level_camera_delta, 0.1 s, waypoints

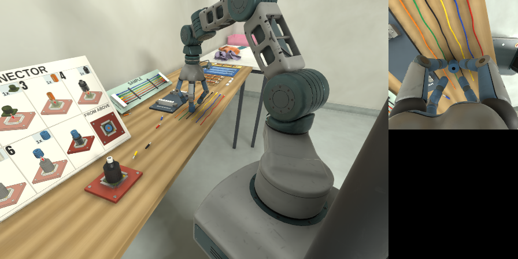R -6 352 845, 0 100 0, -5 0 -100, 44, tips 0 -32 158, 32 0 157, 0 31 158, -31 0 158. Base. Camera 405, 1 51 86, 100 -1 0

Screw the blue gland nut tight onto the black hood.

R500521501500500500489t500505500i495500500m500494500r506500500 B500500501
